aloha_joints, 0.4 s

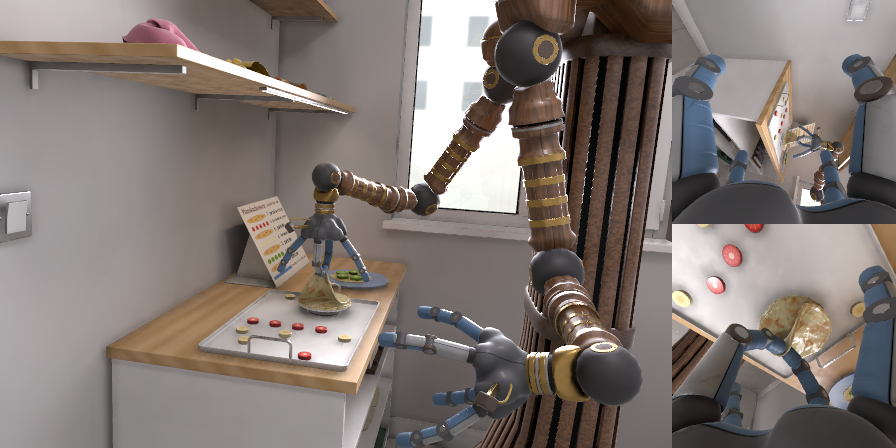R joints 45 35 -88 108 36 -106 147, 549 -81 122, 0 -2 -100, -6 -100 2, 0, tips 0 -10 165, 126 0 171, 0 9 166, -128 0 171. L joints 25 -14 64 96 88 -107 131, 239 561 143, 92 -31 -25, 39 62 67, 195, tips 0 110 179, 110 0 179, 0 -110 179, -110 0 179. Torso joints 519. Base. Camera 213 1417 512, 20 -97 -16, -98 -21 5
[0.443, -0.252, 1.117, 1.674, 1.529, -1.859, 2.281, 1.00, 0.000, 0.110, 0.179, 0.110, 0.000, 0.179, 0.000, -0.110, 0.179, -0.110, 0.000, 0.179, 0.784, 0.604, -1.544, 1.878, 0.620, -1.853, 2.568, 0.00, 0.000, -0.010, 0.165, 0.126, 0.000, 0.171, 0.000, 0.009, 0.166, -0.128, 0.000, 0.171, 0.519, 0.000, 0.000, 0.000]

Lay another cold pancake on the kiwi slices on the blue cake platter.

[0.444, -0.253, 1.117, 1.675, 1.530, -1.859, 2.282, 1.00, 0.000, 0.110, 0.179, 0.110, 0.000, 0.179, 0.000, -0.110, 0.179, -0.110, 0.000, 0.179, 0.802, 0.614, -1.525, 1.925, 0.643, -1.888, 2.568, 0.00, 0.000, -0.005, 0.161, 0.127, 0.000, 0.171, 0.000, 0.000, 0.160, -0.127, 0.000, 0.172, 0.518, 0.000, 0.000, 0.000]
